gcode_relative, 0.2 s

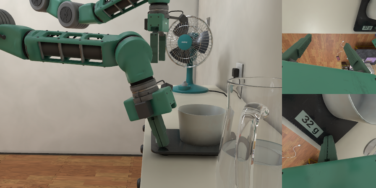R 487 -314 16, 34 -6 -94, 86 -40 33, 0. L 476 -17 214, 0 0 -100, -25 -97 0, 104. Camera 453 -929 267, -4 98 -19, 100 4 0

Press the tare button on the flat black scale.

T1 G91 G1 X0.1 Y0.1 Z0.0
T2 G91 G1 X0.1 Y0.1 Z0.0
